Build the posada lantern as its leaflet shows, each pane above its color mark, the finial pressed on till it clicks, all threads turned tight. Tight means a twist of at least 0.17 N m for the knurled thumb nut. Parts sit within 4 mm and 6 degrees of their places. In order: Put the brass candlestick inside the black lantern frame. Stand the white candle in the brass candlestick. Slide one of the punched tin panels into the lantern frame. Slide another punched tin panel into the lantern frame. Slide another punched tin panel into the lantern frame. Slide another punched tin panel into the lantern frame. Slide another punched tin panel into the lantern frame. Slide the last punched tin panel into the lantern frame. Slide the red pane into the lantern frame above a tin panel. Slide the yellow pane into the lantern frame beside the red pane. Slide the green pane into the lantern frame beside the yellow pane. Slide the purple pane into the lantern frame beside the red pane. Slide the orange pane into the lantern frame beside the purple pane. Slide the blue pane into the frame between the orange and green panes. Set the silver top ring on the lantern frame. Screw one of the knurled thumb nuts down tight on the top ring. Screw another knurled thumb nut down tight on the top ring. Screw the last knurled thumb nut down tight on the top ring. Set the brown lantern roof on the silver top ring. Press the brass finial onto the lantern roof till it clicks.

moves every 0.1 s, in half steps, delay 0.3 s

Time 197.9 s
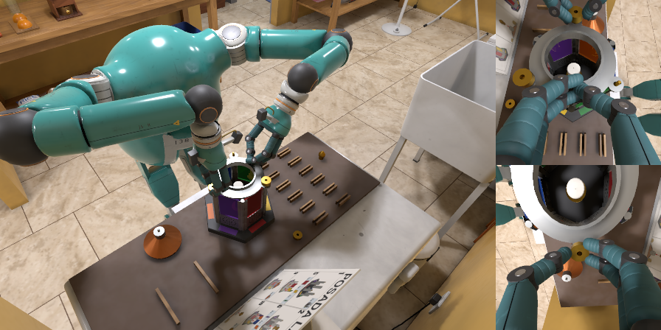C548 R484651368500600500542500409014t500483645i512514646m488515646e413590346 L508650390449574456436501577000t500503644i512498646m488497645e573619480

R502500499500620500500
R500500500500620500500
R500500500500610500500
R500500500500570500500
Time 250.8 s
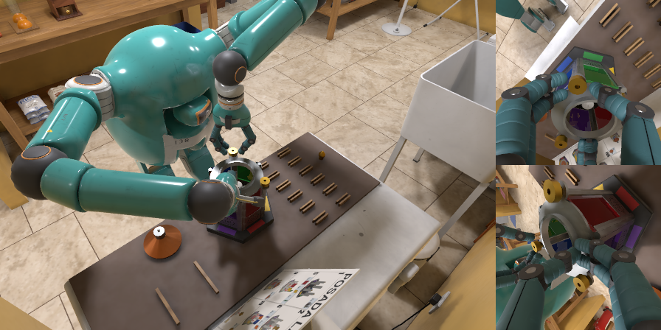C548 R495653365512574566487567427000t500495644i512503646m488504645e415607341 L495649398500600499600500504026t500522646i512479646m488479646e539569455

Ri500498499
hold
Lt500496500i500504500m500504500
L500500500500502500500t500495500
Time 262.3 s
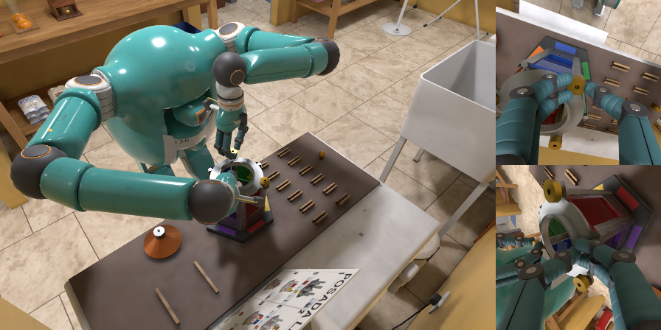C548 R495653365512574566487567427000t500495644i512503646m488504645e415607341 L496650399500600499558500582013t500516645i512485647m488486646e553608443

L499498498500466500500t500503500i500496500m500496500
L497496499500432500500t500503500i500495500m500496500
L498494501500404500500t500504499m500495500e497470508
L500496500501390502500
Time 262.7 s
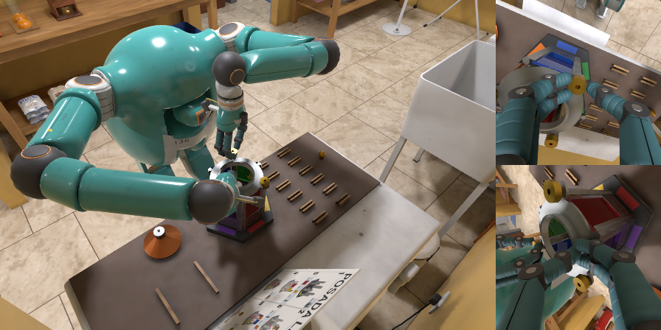C548 R495653365512574566487568427000t500495644i512503646m488504645e415607341 L495649399500600499546501589019t500520646i512483647m488484646e553607443

L502498499500388500500t500501500
L500500500500388500500
L499500498500388500500e496476506
L499500498501388502500
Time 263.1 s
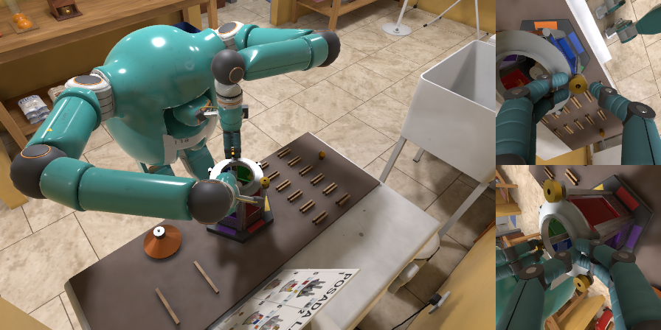C548 R495653365512574566487567427000t500495644i512503646m488504645e415607341 L495649399500600499471501596027t500523645i512479647m488480646e553602444

L502500499500388500500e496472511
L502500499500388500500
L499500498500388500500
L499504498500386500500e494474507
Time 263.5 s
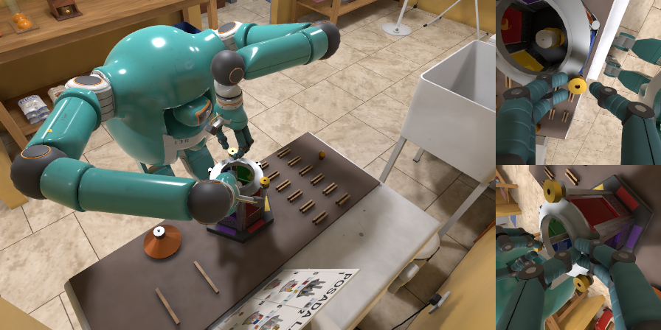C548 R495653365512574566487568427000t500495645i512503646m488504645e415607341 L495649399500600500410500543026t500523646i512479647m488479646e552597446

L501500497500386500500
L502500499500388500500
L502498499500388500500
L502500499500388500500e491468513
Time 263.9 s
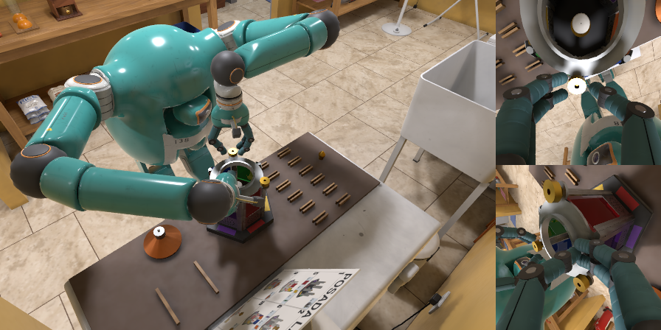C548 R495653365512574566487568427000t500495645i512503646m488504645e415607341 L495649398500600500408500461026t500522646i512479647m488479646e550591448

L502500499500388500500
L502502499500388500500
L502502499500388500500
L502500499500388500500
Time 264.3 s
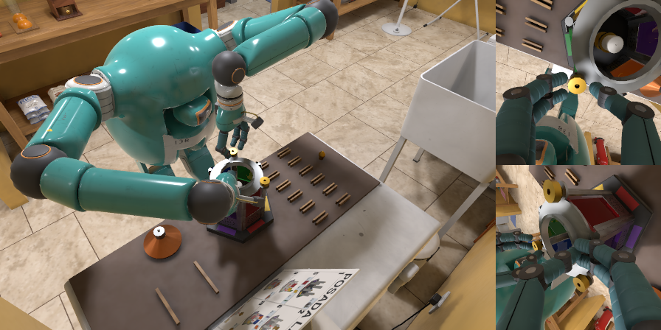C548 R495653365512574566487568427000t500495645i512503646m488504645e415607341 L495649398499600499467499406026t500522646i512479647m488479646e548585450

L502500499500388500500e483466512
L502500499500388500500
L501500502500388500500
L501504502500386500500
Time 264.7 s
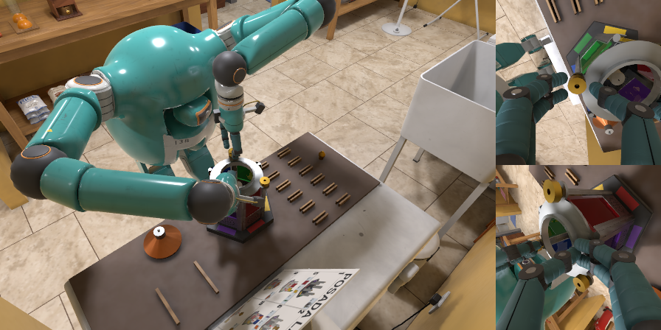C548 R495653365512574566487568427000t500495645i512503646m488504645e415607341 L495649398499600499548499412026t500522646i512479647m488479646e546579452

L503504501500388500500e475468509
L502506499502388499500
L500508500500396500500
L500506500500434500500
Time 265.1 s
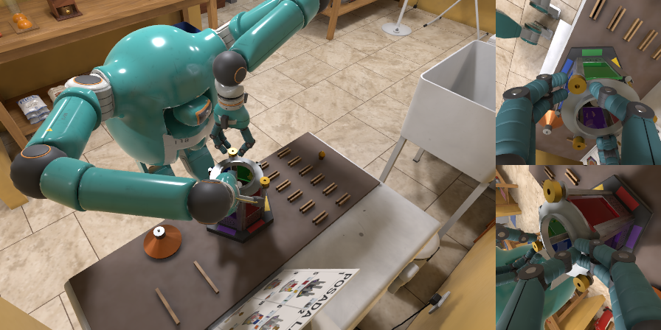C548 R495653365512574566487568427000t500495645i512503646m488504645e415607341 L495649398500600499597500477026t500522646i512479647m488479646e541572454

L500502500500476500500
L502500499500496500500
hold
hold
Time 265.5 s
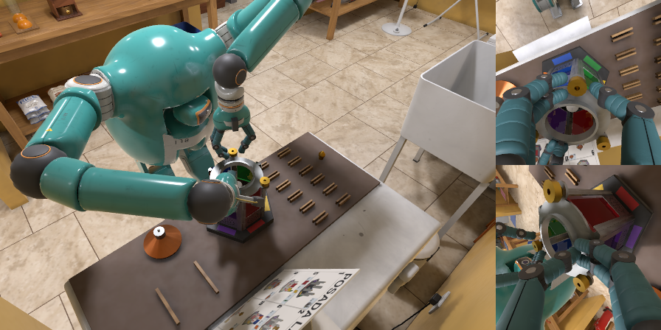C548 R495653365512574566487568427000t500495645i512503646m488504645e415607341 L495650398500600499596500527026t500522646i512479647m488479646e538569455

hold
L500500500500502500500t500494500i500506500m500504501
L498500501500504500500
L498500501500508500500t500494500i500506500
L500502500500510500500i500507500m500506500
L502502499500520500500t500500499i500502499m500506499
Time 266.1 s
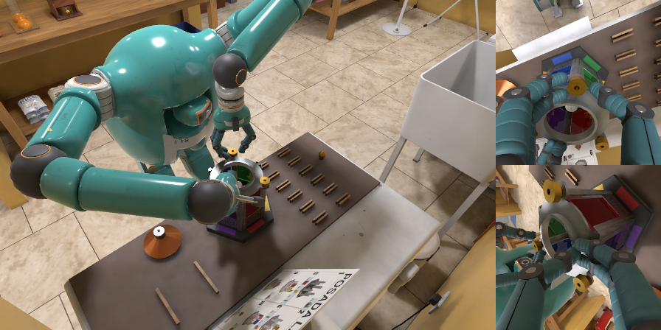C548 R495653365512574566487568427000t500495645i512503646m488504645e415607341 L495650399500600499597500526022t500520646i512481647m488480647e538569455

L499500498500536500500m500503499
L499500498500570500500t500491497i500507497m500505498
L501500497500600500500t500484495i500511496m500508497
L502500499500614500500t500483494i500512496m500509497e523530492
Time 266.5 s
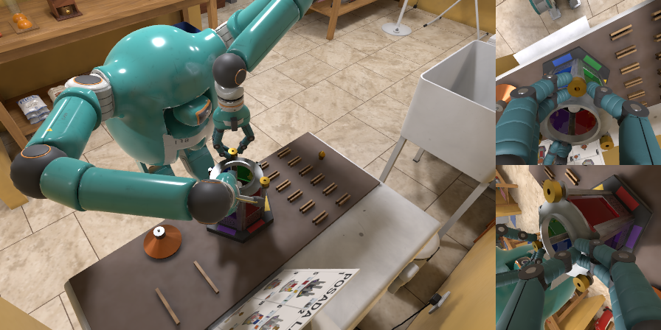C548 R495653365512574566487567427000t500495645i512503646m488504645e415607341 L495650399500600499599500514017t500518646i512484648m488485647e539570455

L499500498500614500500t500483493i500513495m500511496
L497500499500616500500t500482492i500515494m500513495
L497500499502616499500t500481491i500516494m500514494
L498500501502616499500e512528488
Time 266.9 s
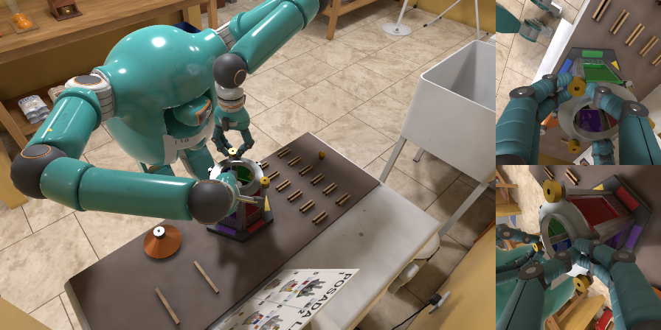C548 R495653365512574566487568427000t500495645i512503646m488504645e415607341 L495650398500600499583499444014t500516646i512485647m488485647e544577453

L498500501500616500500
L498500501501616502500
Rt500506498 L500500500500616500500e511528491
L498500501500616500500
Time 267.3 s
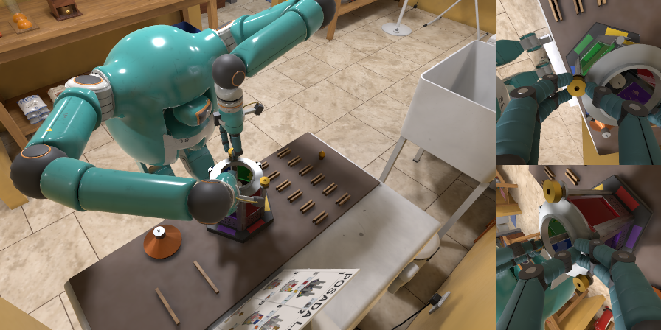C548 R495653365512574566487568427000t500495645i512503646m488504645e415607341 L495650398500600499512499401013t500516645i512486647m488486646e548583450

L498500501500616500500
L500500500500616500500e509526491
L500500500500616500500
L500498500500616500500
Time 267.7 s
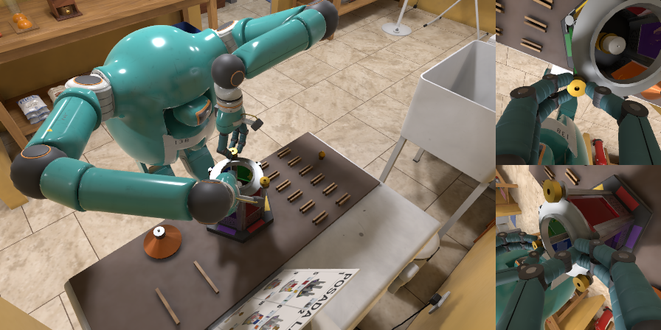C548 R495653365512574566487568427000t500495645i512503646m488504645e415607341 L495650398500600499432499426013t500516645i512486647m488486646e550590448

L500498500500616500500e506522493
L500500500500616500500
L502498499500614500500t500483492i500515494m500512495
L501498497500604500500t500481491i500516493m500513494e504522494
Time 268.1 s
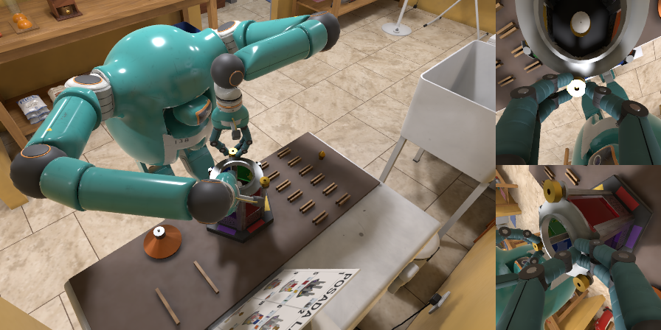C548 R495653365512574566487567427000t500495645i512503646m488504645e415607341 L495651399500600499400500504013t500516645i512485647m488486646e552595447

L499500498500586500500
L499500498500552500500
Li500517493
hold
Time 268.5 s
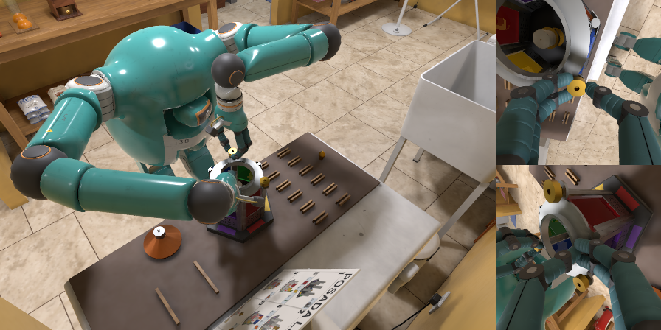C548 R495653365512574566487567427000t500495645i512503646m488504645e415606341 L495650399500600499432501573013t500516645i512485647m488486646e553600445

L498498496501502502500
hold
hold
R500508500t500505498m500499500 Lt500485494i500514495m500509497
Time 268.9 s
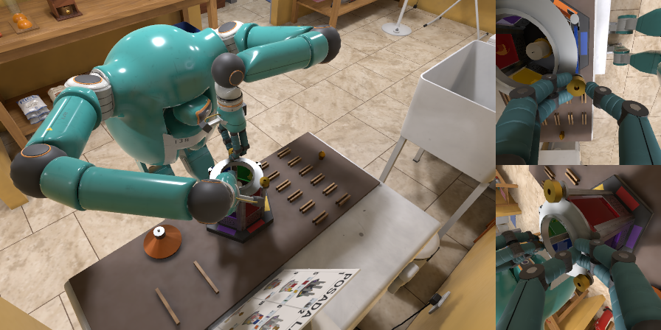C548 R495653365512574566487567427000t500495645i512503646m488504645e415607341 L495651399500600499443501583013t500516645i512484647m488486646e553601445

R499506498t500498500i500505501m500505501 L498496496t500495498i500505498m500503499
R497494488t500485501i500516502m500516502 Lt500501500i500499500m500499500
R496478476t500479501i500522501m500518501 L499494498t500502500i500498500m500498500
R492452458t500478500i500521500m500521500 L502474499t500503500i500497500m500496500
R486442449 L513460505t500503500i500496500m500496500
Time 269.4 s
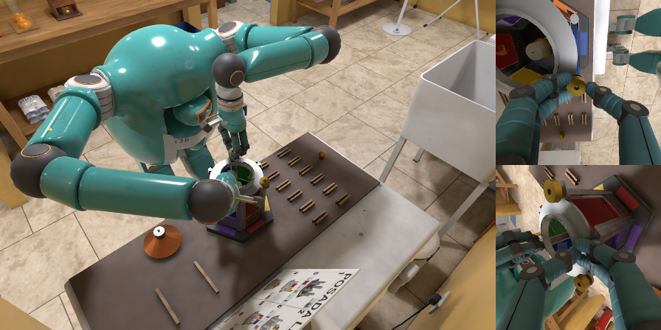C548 R495653365512574566487567427000t500494645i512505646m488506646e415607341 L495650399500600499444500583015t500517646i512484647m488486646e553601445

R473462464496500502500m500508500 L550480523t500503500i500496500m500495500
R457494489492500501500t500498500 L586512540e555510574
R436518498480500505500e434480499 L606534549i500499499
R417532500468500506500 L606544549
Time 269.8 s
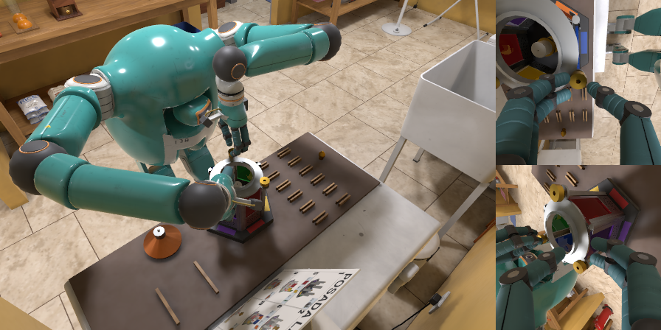C548 R493643356512574566487567427037t500472645i512527647m488526646e414603342 L497645400500600499444501583022t500521646i512480647m488482647e555599449

R410542499457500506500 L603546548
R408556500452502511500 L603552548
R410558501450502510500 L603550548
R413562502450500510500 L602552546
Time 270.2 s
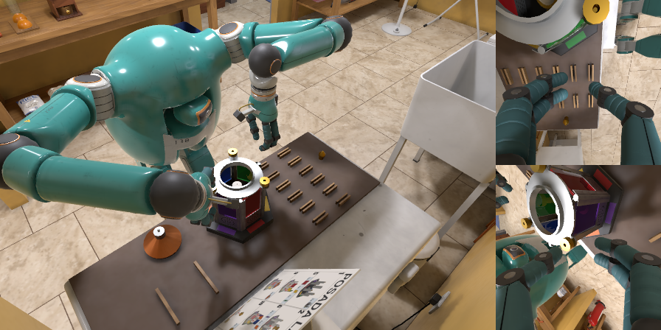C548 R478648355510585551485552416040t500471645i512528646m488528647e397599342 L519652410499600499444501583026t500522646i512479647m488479647e568605470

R418562502454500510500 L601552544
R426558501462500508500 L600554547499498498500e506514585
R444546501476500504500 L598552546e500506577
R463530501486500504500 L591548542
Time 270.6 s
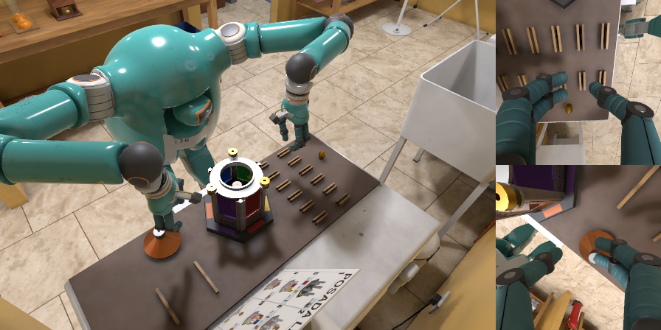C548 R458661354504599516482517403040t500471645i512528646m488528647e380598346 L542663421499600499444500583026t500522646i512479646m488479647e573612491

R482514499 L571538531
L549526522
L525514513
L508504503
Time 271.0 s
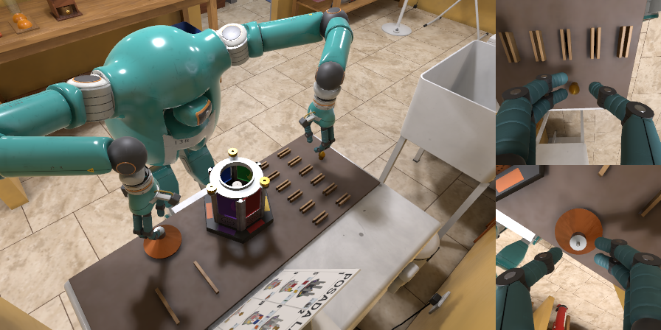C548 R447670354501600500482500402040t500471645i512528646m488528647e373600348 L562674431500600499443501582026t500522646i512479646m488479647e573613505

hold
hold
R500516500
R503530501e505502496
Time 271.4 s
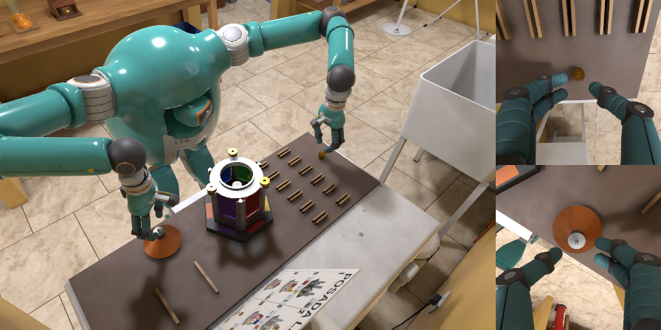C548 R447670354501600500482500402040t500471645i512528646m488528647e373600348 L567677433500600499444501583026t500522646i512479646m488479647e572614507

R503536503e508504494
R503536503e508504494
R501534502
R500526500
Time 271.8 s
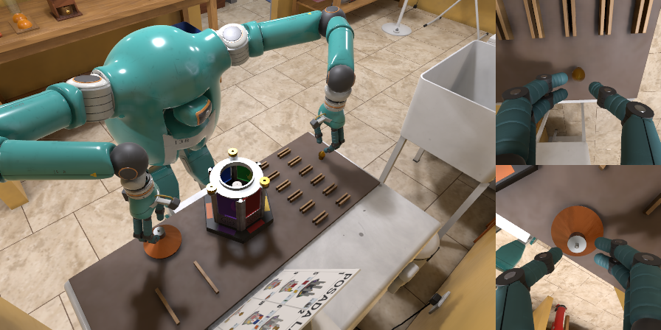C548 R448675354501600500482500402040t500471645i512528646m488528647e375600347 L567676433501600499444501583026t500522646i512479646m488479647e572613507

R500516500
R500506500
hold
hold
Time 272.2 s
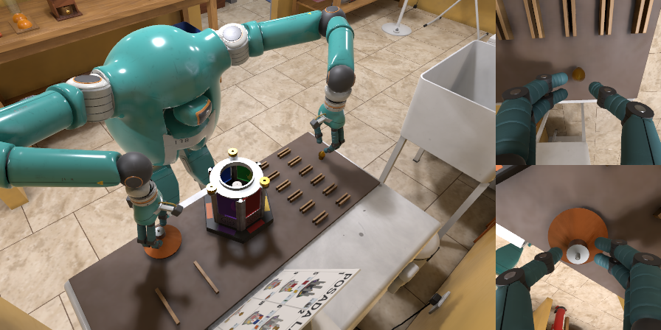C548 R448681354500600500482500402040t500471645i512528646m488528647e376602346 L567677433500600499444501583026t500522646i512479646m488479647e572614507

Rt500505500i500495500m500495500
hold
Rm500495500
Rt500505500i500495500m500495500
Rt500505500i500495500m500495500
Rm500495500
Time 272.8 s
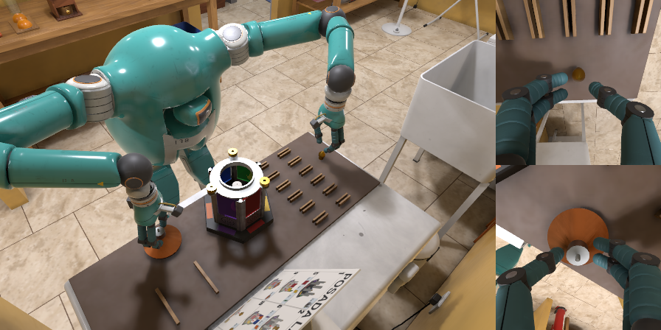C548 R448681354501600500482500402032t500475645i512525646m488524647e376602346 L567677433500600499444501583026t500522646i512479646m488479647e572613507

Rt500499500i500495500m500495500
Ri500495500m500495500
Ri500495500m500499500
Ri500495500
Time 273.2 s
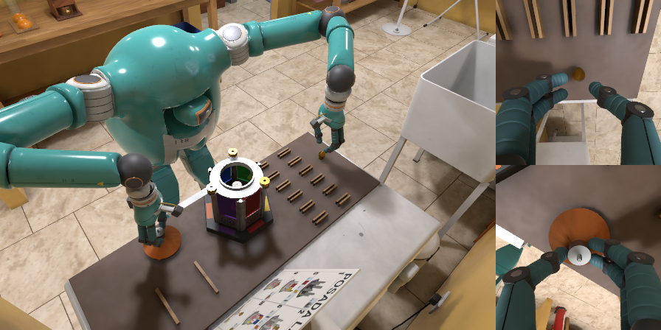C548 R448681354501600500482500402023t500479645i512519647m488519647e376602346 L567677433500600499444501583026t500522646i512479646m488479647e572613507

Rt500506499i500497499m500495499
Rt500517494i500489495m500486495
Rt500519492i500488494m500485494
Rt500521492i500485494m500484494
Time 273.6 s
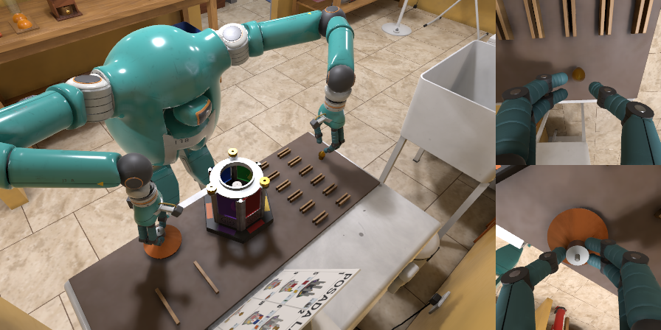C548 R448681354501600500482500402021t500478645i512516647m488516647e376602346 L567677433500600499444501583026t500522646i512479646m488479647e572613507

R500486500t500521491i500485494m500484493
R500464500
R503434503
R506406504
R515388509t500523490i500482493m500481492
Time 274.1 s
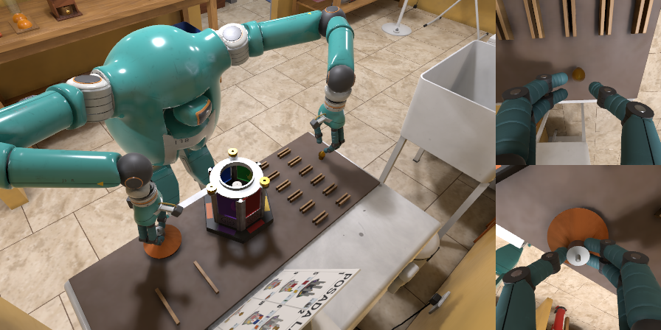C548 R448679354501600500482500402018t500480645i512515646m488515646e375601347 L567677433500600499444501583026t500522646i512479646m488479647e572614507

R525384513t500526487i500480491m500479490
R540392521t500529485i500478490m500477489e540458502
R554400528
R572414538500500500500t500528486
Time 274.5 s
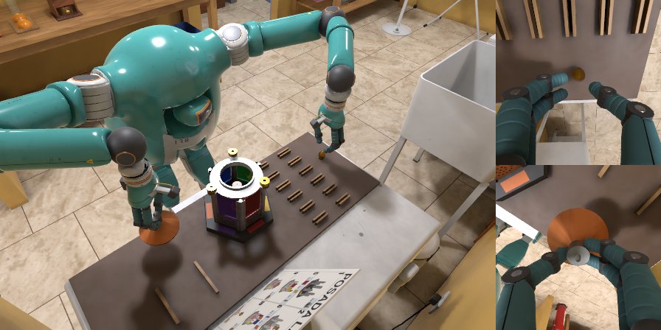C548 R450658355501600500481500402018t500480645i512515646m488515646e376595349 L567676433501600499444501583026t500522646i512479646m488479647e572613507

R588434544
R598456548
R603478552e611468511
R605492553e614474519
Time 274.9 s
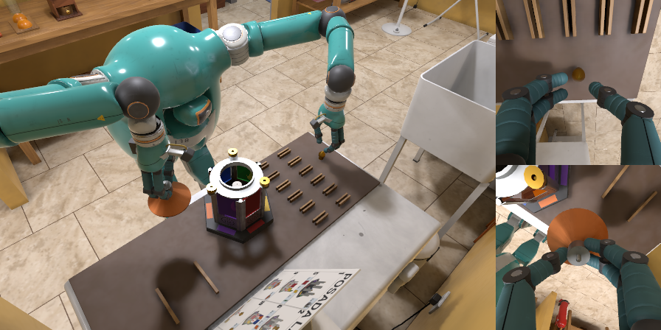C548 R463638362501600500481500402018t500480644i512515646m488515646e393586349 L567677433501600499444501583026t500522646i512479646m488479647e572614507

R603500552e607484522
R588504544e589494521
R562506531e566498519
R537502518e536498512
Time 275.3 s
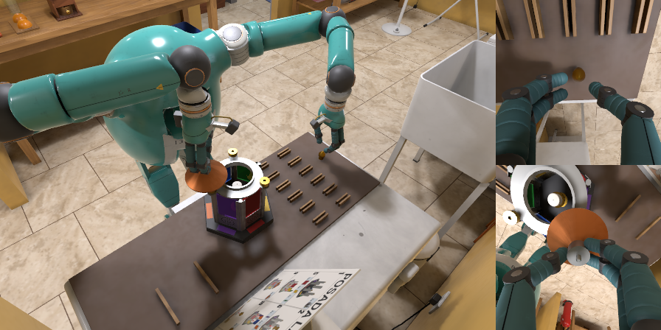C548 R486633373500600500481500402018t500480644i512515646m488515646e417580352 L567676433501600499444501583026t500522646i512479646m488479647e572613507

hold
hold
R499500498
hold
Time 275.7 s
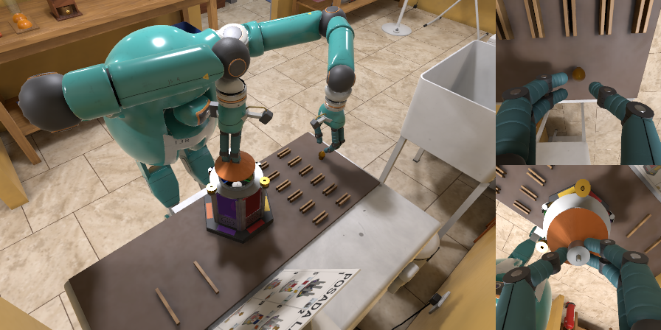C548 R498634379501600500481500402018t500480644i512515646m488515646e427580355 L567676433501600499444501583026t500522646i512479646m488479647e572613507

R500506500 Lt500503500i500497500m500497500
R501518502498500501500
R501524502496500502500
R501524502496500502500
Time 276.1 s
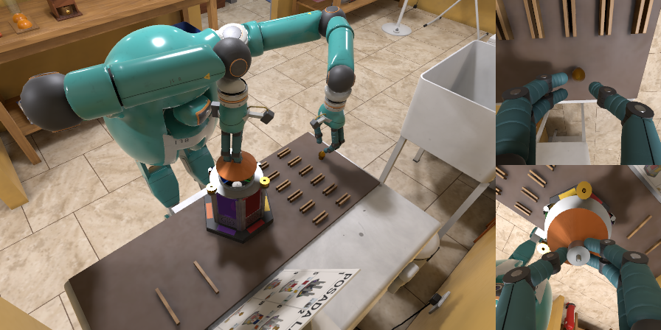C548 R498634379501600500481500402018t500480644i512515646m488515646e427580355 L567677433500600499444501583026t500522646i512479646m488479647e572614507

R500522500
R500520500
R500514500
hold
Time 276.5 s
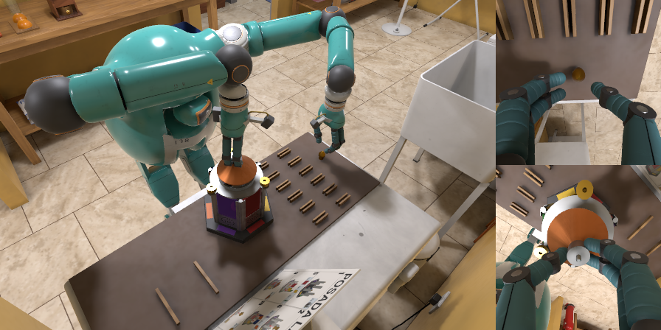C548 R498639379500600498481498402018t500480644i512515646m488515646e428582354 L567677433500600499444501583032t500525646i512476647m488476647e572614507

hold
hold
R500500500t500515494i500488495m500488495 L500516500
Rt500501500i500499500m500499500 L501530502
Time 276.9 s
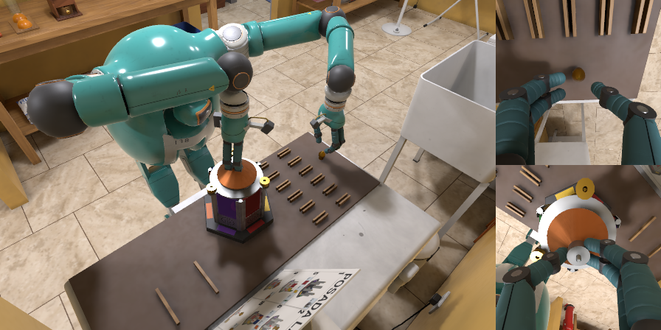C548 R498642379500600498481498402018t500480644i512515646m488515646e428583354 L567677433500600499444501583032t500525646i512476647m488476647e572613507

Rt500499500i500501500m500501500 L499538503
Rt500497500i500503500m500503500 L500536500
Rt500497500i500503500m500503500 L500534500
Rt500495500i500507500m500508500 L500528500
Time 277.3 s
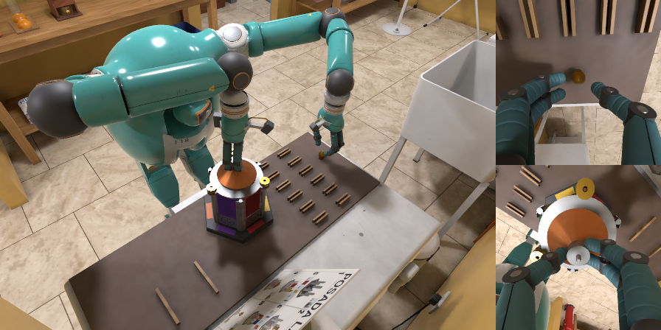C548 R498642379500600498481498402021t500478645i512516646m488517647e428583354 L567682433500600499444501583032t500525646i512476647m488476647e573615507

Rt500495500i500507500 L499516503
Rt500498500
Rm500502500 L500500500
hold
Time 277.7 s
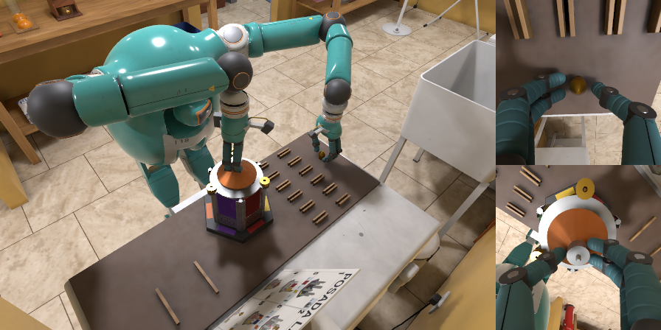C548 R498642379500600498481498402031t500474645i512522646m488523647e428583354 L567688433500600499444501583032t500525646i512476647m488476647e573618507

Rt500501501 Lt500495500i500504500m500504500
Lt500494500i500505500m500505500
Lt500494500m500505500
Lt500494500i500505500m500505500
Lt500494500i500505500m500505500
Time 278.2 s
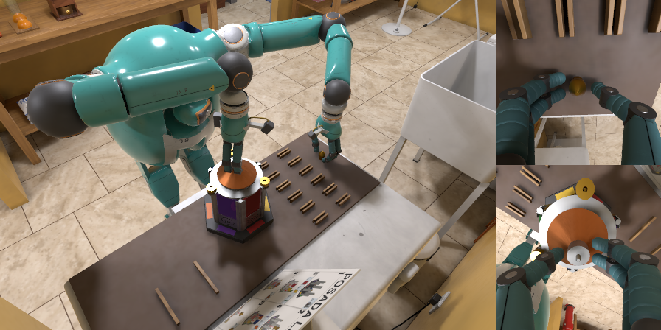C548 R498642379500600498481498402034t500474645i512525646m488525647e428583354 L567688433501600499444501583028t500523646i512477647m488477647e573618507

Lt500494500i500505500m500505500
Lt500494500i500505500m500505500
Lt500494498i500504499m500504499
Lt500482492i500513495m500513495
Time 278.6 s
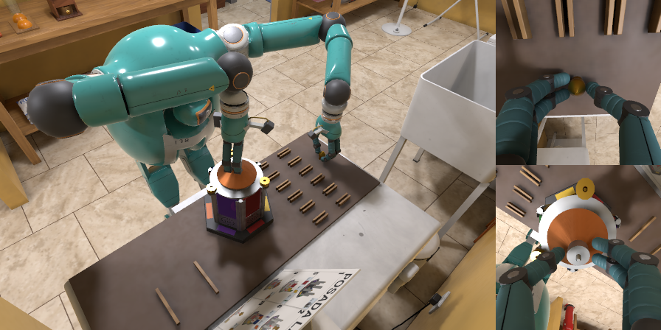C548 R498642379500600498481498402034t500474646i512525646m488525647e428583354 L567688433501600499444501583016t500516646i512483647m488483647e573618507

Lt500472484i500521490m500521490
R500496500 L499498498t500470481i500524488m500524488
R499474498 L496480495t500470482i500525488m500525488
R490454493 L489456490
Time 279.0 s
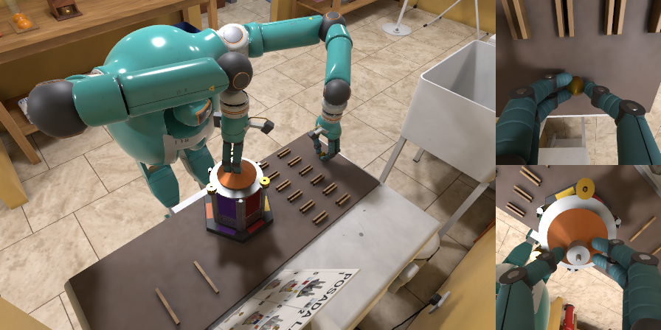C548 R498642379500600498481498402034t500474646i512525646m488525647e428583354 L567688433501600499444501583011t500513646i512484647m488485647e573618507

R459460472 L470436478
R426478448e421496481 L450426463
R405498431503500501500e396508475 L436420452
R402510428 L432420447
